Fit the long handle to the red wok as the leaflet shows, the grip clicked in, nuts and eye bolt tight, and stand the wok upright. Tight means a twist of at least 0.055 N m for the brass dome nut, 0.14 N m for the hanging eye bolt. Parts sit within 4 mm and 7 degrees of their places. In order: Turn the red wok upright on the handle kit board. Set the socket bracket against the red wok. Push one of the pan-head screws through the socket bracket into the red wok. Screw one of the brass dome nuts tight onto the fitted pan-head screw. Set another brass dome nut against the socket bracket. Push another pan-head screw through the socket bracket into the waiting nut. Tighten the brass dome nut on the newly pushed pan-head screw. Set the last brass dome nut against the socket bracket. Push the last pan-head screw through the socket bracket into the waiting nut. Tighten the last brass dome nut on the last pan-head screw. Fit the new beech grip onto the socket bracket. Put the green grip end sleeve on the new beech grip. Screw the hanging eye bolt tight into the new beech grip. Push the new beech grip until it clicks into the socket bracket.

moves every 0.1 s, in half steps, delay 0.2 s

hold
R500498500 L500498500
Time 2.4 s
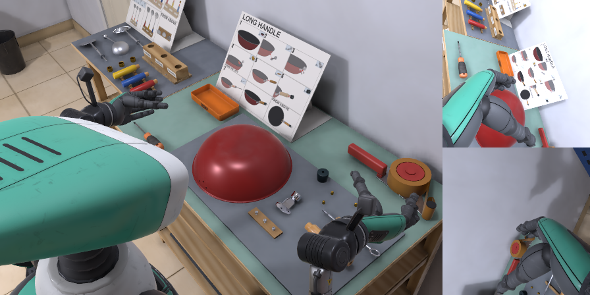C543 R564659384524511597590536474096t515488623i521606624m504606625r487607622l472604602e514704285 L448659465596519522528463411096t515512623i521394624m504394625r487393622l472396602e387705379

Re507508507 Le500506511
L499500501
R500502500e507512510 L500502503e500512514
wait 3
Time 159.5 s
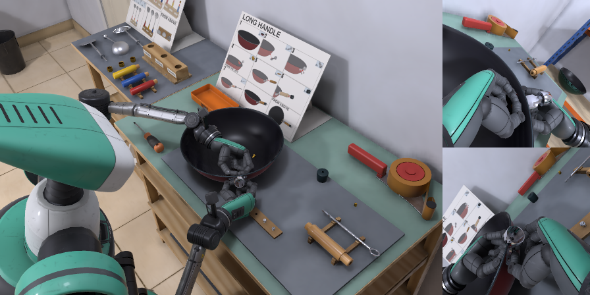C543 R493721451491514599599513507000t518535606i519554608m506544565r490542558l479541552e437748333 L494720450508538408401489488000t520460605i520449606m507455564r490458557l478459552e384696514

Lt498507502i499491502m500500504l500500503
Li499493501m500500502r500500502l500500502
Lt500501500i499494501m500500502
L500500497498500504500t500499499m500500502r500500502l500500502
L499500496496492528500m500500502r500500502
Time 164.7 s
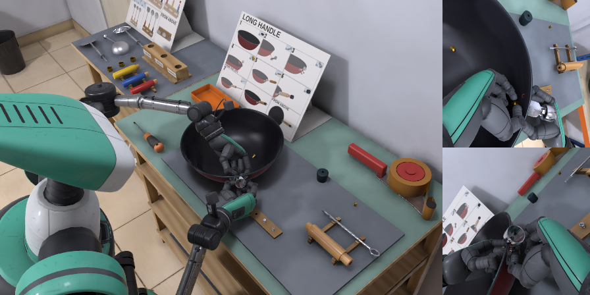C543 R494721451491514599599513507000t518535606i519554608m506544565r490542558l479541552e438748333 L493720451507538408438429466003t518466606i518440607m507456567r490459560l478460555e394692515

hold
L496504496498488535500t500498501i500502501m499501507r500501506l501501505
L494506497495476562500t500496501i501505500
L497504497496482548500i501505500r500500505
L499502496497494520500t500499500i501505500
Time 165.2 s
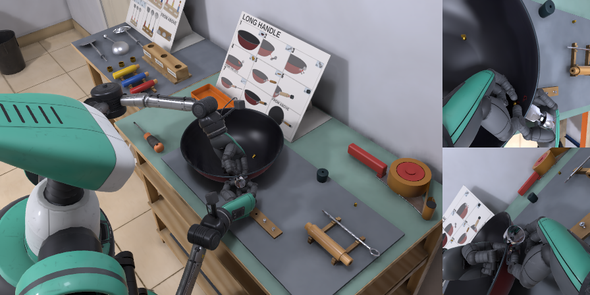C543 R493721451491514599599513507000t518535606i519554608m506544565r490542558l479541552e438748333 L493720451507538408462416462001t518465606i518441608m506457571r490460563l479461557e401692514

Lt500502499i500502500
L500502497499502496500t501495496i501505497m500499499r500500499l500500499
L502502496501516463500t501486492i502511492m500500497r500500497l500500497
L502500496505530427500t502481489i503515489
L502500496507538408500m500500497r500500497e428496511
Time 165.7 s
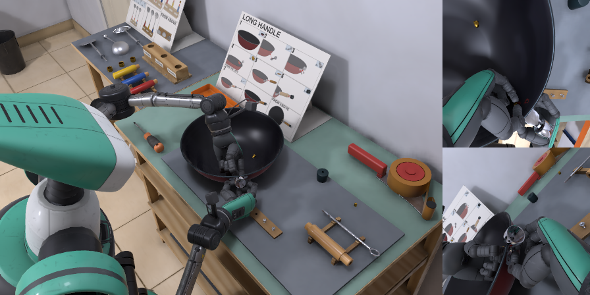C543 R493721451491514599599513507000t518535606i519554608m506544565r490542558l479541552e438748333 L493721451507538408474411461000t518465606i519446608m506457573r490460566l479461559e402693513

L502500496506538410500t502481488i504517489m500500497r500500497l501499498
L502498496503524442500m500500497l501499498
L499498496501508477500t501481488m500500497r500500497l501499498
Li504517488m500500497r500500497l500500498
hold
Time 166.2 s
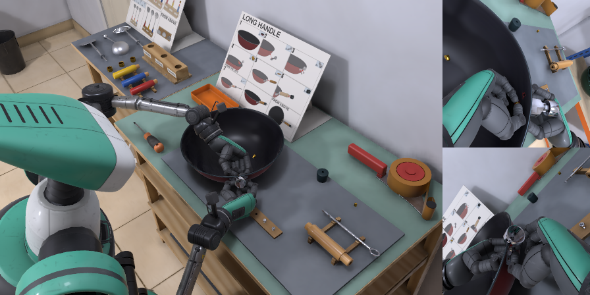C543 R494721450491514599599513507000t517535606i519554608m506544565r490542558l479541552e438749333 L493721451506538408417451474000t520464607i519445608m506457569r490460561l479460555e388693515

L500500494t500485491i503514491m500500498l500500499
Lt500495497i501505497m500500501r500500501
Lt500501500i500499500l500500501
Lt500502500
Lt500503500i500498500
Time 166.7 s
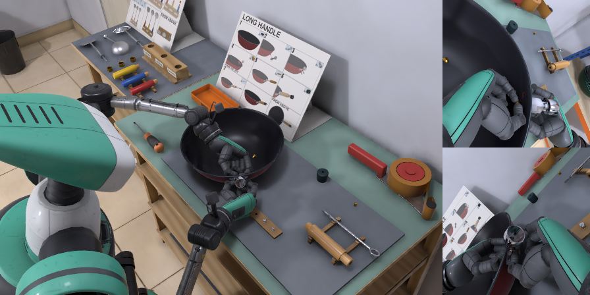C543 R494721451491514599599513507000t517535606i519554608m506544565r490542558l479541552e438749333 L493721451507538408416453474000t520464607i519445608m506457565r490460559l479460553e387692515

Lt500503500i499497500
Li499496500
Lt500501500i499495501
L499500499498498504500
L499500499498490524500i499495502
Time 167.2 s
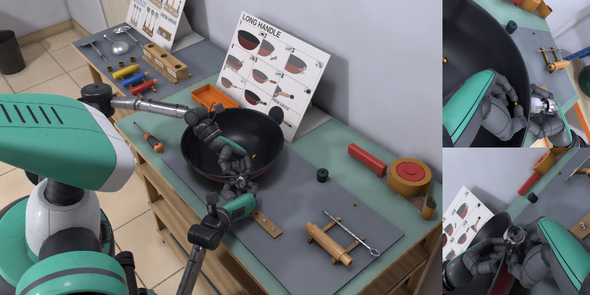C543 R494721450491514599599513507000t517535606i519554608m506544565r490542558l479541552e438749333 L493721451507538408416453474003t520468606i519443607m506457567r490460560l478460554e387692515

L499502499494482547500
L500502497494478558500
L500502497495480556500
L500504497498488535500
L499504496498496516500i499499502
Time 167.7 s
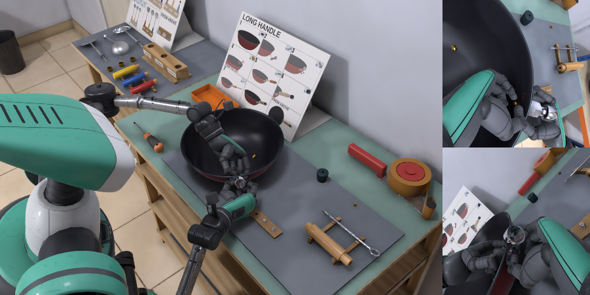C543 R493721451491514599599513507000t517535606i519554608m506544565r490542558l479541552e438749333 L493721451508538408434432467005t520468606i518440607m506457567r490460560l478460554e392692515

L497502497
hold
L499502496498500504500t498497500i500502501m500500507r500500506l501501505
L499502496497494517500t498495500i501505500
L497502494496488528500i501505500
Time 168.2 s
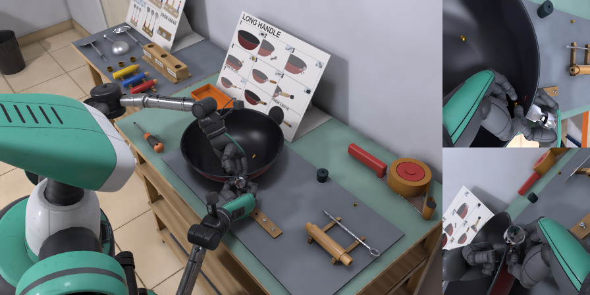C543 R493721451491514599599513507000t517535606i519554608m506544565r490542558l479541552e438749333 L493721451507538408448423464005t520468606i518440608m506457567r490460560l478460554e396693515

L497500494498490524500t499501500i500505500
hold
Lt501492495i502509495m500500499r500500499l500500499
Lt502481488i504517487m500500497r500500497l500500498
Lt504474482i506522480l500500497
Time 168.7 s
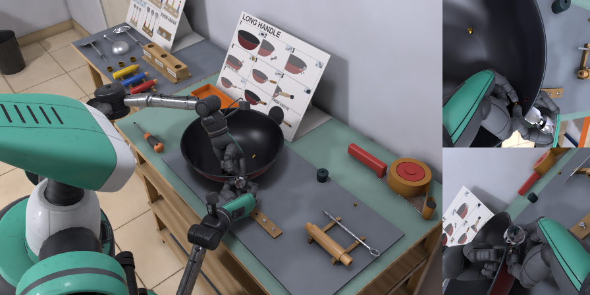C543 R493721451491514599599513507000t517535606i519554608m506544565r490542558l479541552e438749333 L493721451508538408461416462000t517466607i519445608m506457574r490460566l479461559e399693514

Lt503476483m500500497r500500497
Lt504474482i506524479m500500497r500500497l501499498
Lm500500497r500500497l501499498
Lm500500497r500500497l501499498
Li506525478m500500497r500500497l500500498
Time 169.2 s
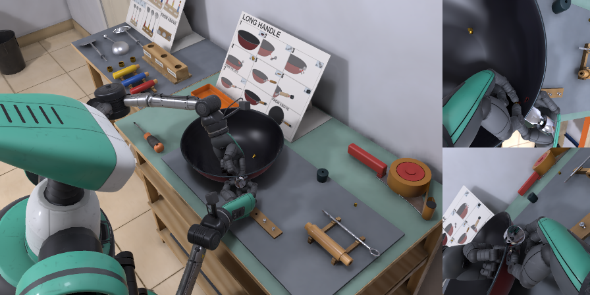C543 R493721451491514599599513507000t518535606i519554608m506544565r490542558l479541552e438749333 L493721451507539408461416462000t517464606i519445609m506457569r490460562l479461556e399693514

hold
Lm500500497r500499498l500500498
hold
hold
L500502494501512475500t504475482m500499499r499499499l500499499
L502502496501522452500
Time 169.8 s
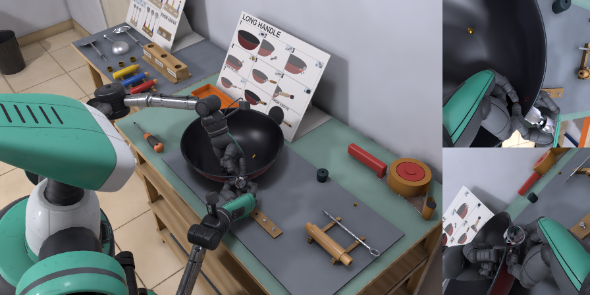C543 R493721451491514599599513507000t518535606i519554608m506544565r490542558l479541552e438749333 L493721451507539408461416462000t517463606i519445609m506457564r491459557l479460552e399693514

L499500496501516463500
Lm500499499r500499499l500499499
hold
hold
L500500494501512472500e483494502
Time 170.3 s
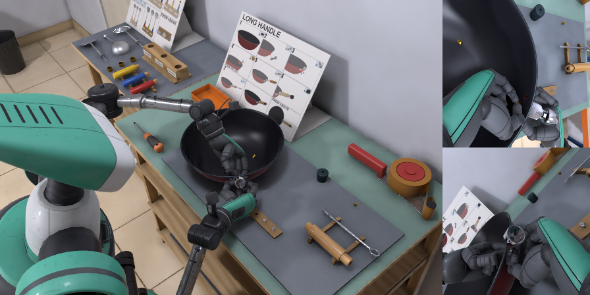C543 R494721451491514599599513507000t517535606i519554608m506544565r490542558l479541552e438749333 L493721451507538408440428466000t519463606i519445609m506455563r490458556l478458551e393693515

L502500496503522451500
L500500494503516462500
hold
hold
hold
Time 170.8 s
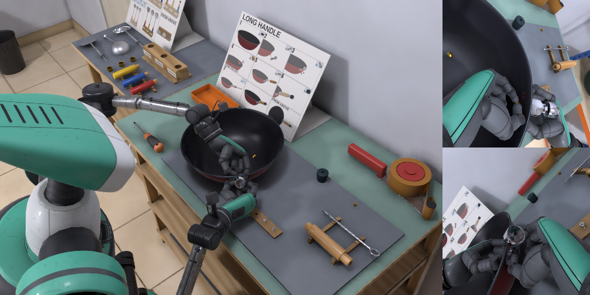C543 R494721450491514599599513507000t517535606i519554608m506544565r490542558l479541552e438749333 L493721451507538408421446471000t519463606i519445609m506455562r490458556l478458551e389692515

L500500494501512475500
L500498494503522451500
L500498494503516462500
hold
hold
